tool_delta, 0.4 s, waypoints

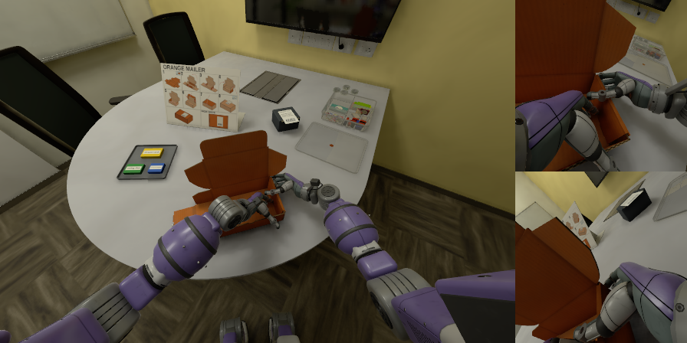R 40 559 366, -96 27 -9, -3 24 97, 54, tips 30 -1 123, 15 91 126, 6 44 75, -10 40 66. L 57 568 263, 70 70 -15, 10 -30 -95, 71, tips 16 12 123, 15 -104 124, 6 -44 74, -10 -40 66. Base. Head -6 52. Camera 1362, 0 79 62, 100 0 0

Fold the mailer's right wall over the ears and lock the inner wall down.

R497498503500509502483t468516499i500499500m501499500r500500500 L503498500500499502498t499499500i503496498m500500499r500500500 B500500500 E500500
